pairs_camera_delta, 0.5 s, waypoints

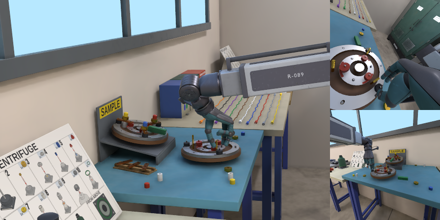R 182 110 1561, 4 98 20, 90 -13 42, 28, tips 15 26 122, 23 69 123, 6 69 123, -8 31 77, -18 32 67. Base. Camera 1369, -4 -98 -21

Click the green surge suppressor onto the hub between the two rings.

position x=-18 y=-38 z=+57 rotation rx=-1.0 ry=-27.8 rz=-6.1 grip=+1 thumb thumb_x=+0 thumb_y=+0 thumb_z=+0 index index_x=+0 index_y=+1 index_z=+0 middle middle_x=+0 middle_y=+0 middle_z=+0 ring ring_x=+0 ring_y=+0 ring_z=+1 little little_x=+0 little_y=+1 little_z=+3 | base forward=+0 left=+0 turn_left=+0.0
